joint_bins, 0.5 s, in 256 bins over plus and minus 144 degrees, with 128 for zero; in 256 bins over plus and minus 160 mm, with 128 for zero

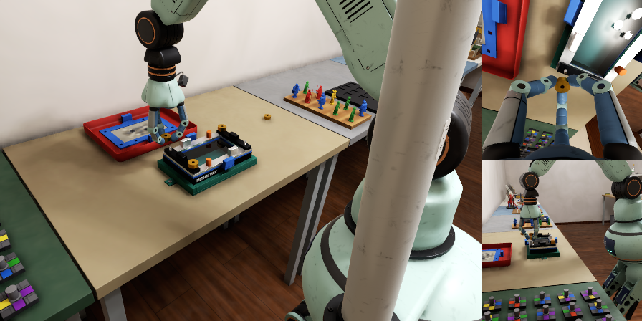R joints -12 29 101 -2 42 -161, 478 104 105, 0 1 -100, -99 11 0, 19, tips 0 -17 146, 16 9 146, -15 8 146. Torso joints 268. Base. Camera -133 478 509, 57 -61 -55, -69 -72 8

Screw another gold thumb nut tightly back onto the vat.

129 129 128 127 128 125 8 128 128 128 128 128 128 128 128 128 128 128 128 128
